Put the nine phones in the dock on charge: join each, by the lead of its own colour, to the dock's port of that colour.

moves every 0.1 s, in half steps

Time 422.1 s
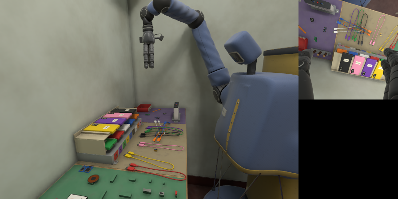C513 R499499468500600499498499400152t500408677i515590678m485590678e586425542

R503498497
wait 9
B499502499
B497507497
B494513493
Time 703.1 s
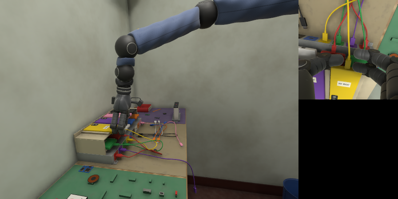C513 R464570405484599505489503401018t500479659i515520660m485520660e570445443

R534466492502498501500
R557462498500486500500
R575474507498472499500
R574498524498450499500e553478561
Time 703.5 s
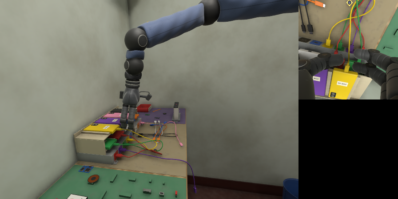C513 R476564404483598504500504400018t500479659i515520660m485520660e578439453

R566520538497432497500
R560532544498424495500
R554534546498424495500
R554532546497424497500e533494531
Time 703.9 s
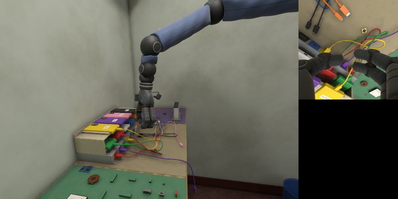C513 R489570414486599494552502415018t500479659i515520660m485520660e588436463

R555532545499424497500
R557534545499424497500
R554536542499428497500
R540534534501442498500e509514510
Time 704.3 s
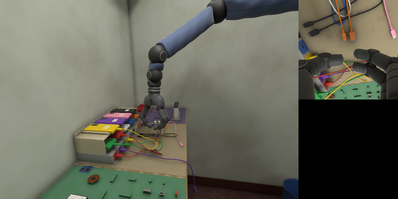C513 R501578424493599487590500456018t500479659i515520660m485520660e594434468

R529534523501458498500e505530509
R515520511501478498500e500528504
hold
hold
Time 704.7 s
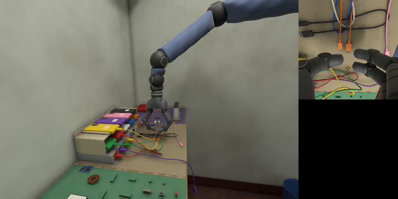C513 R505583427497599486597500475018t500479659i515520660m485520660e595438469

R502498496
R501502498502500501500
R504522502506502507500
R507542505510502513500
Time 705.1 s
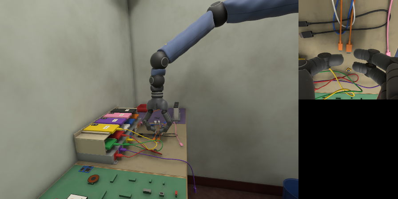C513 R506586428495599488597502475018t500479659i515520660m485520660e595439470

R507550505511502515500e516552518
R506548502508502512500e519562521
R504538500506502507500e510550513
R503526499e499530502
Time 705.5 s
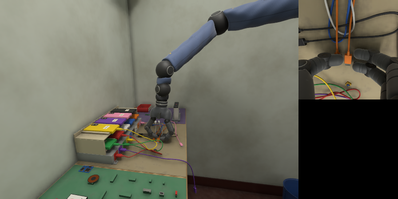C513 R506596429487599494596511474018t500479659i515520660m485520660e598449473

R502514496e497514501
Rt500499501
R503504499500500500500
Rt500498502
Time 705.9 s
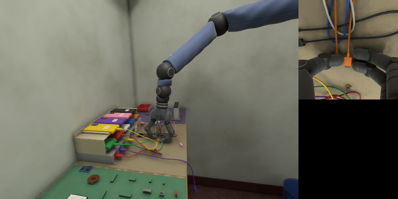C513 R506597429486599495596512474017t500480657i515519660m485520660e598450473

hold
hold
Rt500498503
R503502499i500500501
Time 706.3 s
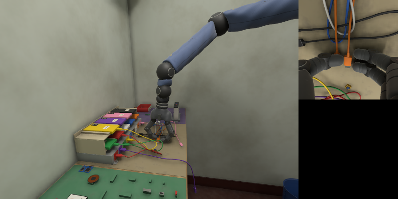C513 R506597429486599495596512474017t500480657i515519660m485520660e598450473

R503494499
R503486499
R503486499t500498502
R504492500
